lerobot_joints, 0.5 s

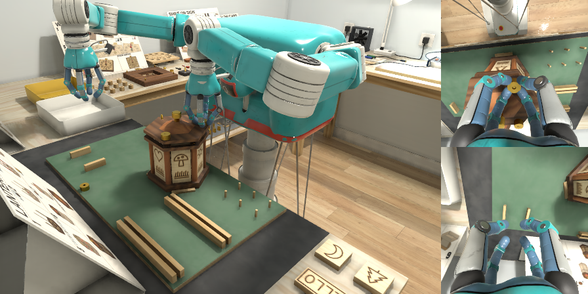R joints 89 54 -62 90 98 -102 3, 497 -216 206, -1 0 -100, 60 80 -1, 30, tips 0 -22 123, 21 0 123, 0 22 123, -21 0 123. L joints 93 37 -63 120 -80 97 -128, 322 62 172, 0 1 -100, -64 77 1, 16, tips 0 14 123, 15 0 122, 0 -15 123, -14 0 123. Torso joints 378. Base. Camera 836 662 524, -61 -63 -48, -73 68 2
{"right_j1.pos": 89.3, "right_j2.pos": 54.2, "right_j3.pos": -61.9, "right_j4.pos": 90.4, "right_j5.pos": 98.2, "right_j6.pos": -102.3, "right_j7.pos": 3.1, "right_grip.pos": 24, "right_thumb_x.pos": 0.0, "right_thumb_y.pos": -21.8, "right_thumb_z.pos": 123.0, "right_index_x.pos": 21.5, "right_index_y.pos": 0.0, "right_index_z.pos": 123.1, "right_middle_x.pos": 0.0, "right_middle_y.pos": 21.7, "right_middle_z.pos": 123.3, "right_ring_x.pos": -21.2, "right_ring_y.pos": 0.0, "right_ring_z.pos": 123.2, "left_j1.pos": 92.6, "left_j2.pos": 36.8, "left_j3.pos": -62.7, "left_j4.pos": 119.6, "left_j5.pos": -79.8, "left_j6.pos": 97.1, "left_j7.pos": -127.6, "left_grip.pos": 13, "left_thumb_x.pos": 0.0, "left_thumb_y.pos": 14.5, "left_thumb_z.pos": 123.2, "left_index_x.pos": 15.4, "left_index_y.pos": 0.0, "left_index_z.pos": 122.3, "left_middle_x.pos": 0.0, "left_middle_y.pos": -15.3, "left_middle_z.pos": 122.7, "left_ring_x.pos": -14.5, "left_ring_y.pos": 0.0, "left_ring_z.pos": 123.2, "t1.pos": 377.9, "forward.pos": 0.0, "left.pos": 0.0, "turn_left.pos": 0.0}

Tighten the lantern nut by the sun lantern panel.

{"right_j1.pos": 89.3, "right_j2.pos": 54.2, "right_j3.pos": -62.0, "right_j4.pos": 90.5, "right_j5.pos": 98.2, "right_j6.pos": -102.3, "right_j7.pos": 3.1, "right_grip.pos": 24, "right_thumb_x.pos": 0.0, "right_thumb_y.pos": -21.5, "right_thumb_z.pos": 123.6, "right_index_x.pos": 21.9, "right_index_y.pos": 0.0, "right_index_z.pos": 123.6, "right_middle_x.pos": 0.0, "right_middle_y.pos": 22.0, "right_middle_z.pos": 123.6, "right_ring_x.pos": -21.4, "right_ring_y.pos": 0.0, "right_ring_z.pos": 123.4, "left_j1.pos": 90.6, "left_j2.pos": 35.8, "left_j3.pos": -60.5, "left_j4.pos": 119.6, "left_j5.pos": -80.9, "left_j6.pos": 99.4, "left_j7.pos": -162.5, "left_grip.pos": 1, "left_thumb_x.pos": 0.0, "left_thumb_y.pos": 8.8, "left_thumb_z.pos": 120.3, "left_index_x.pos": 8.1, "left_index_y.pos": 0.0, "left_index_z.pos": 118.9, "left_middle_x.pos": 0.0, "left_middle_y.pos": -7.9, "left_middle_z.pos": 119.5, "left_ring_x.pos": -6.0, "left_ring_y.pos": 0.0, "left_ring_z.pos": 119.2, "t1.pos": 378.0, "forward.pos": 0.0, "left.pos": 0.0, "turn_left.pos": 0.0}
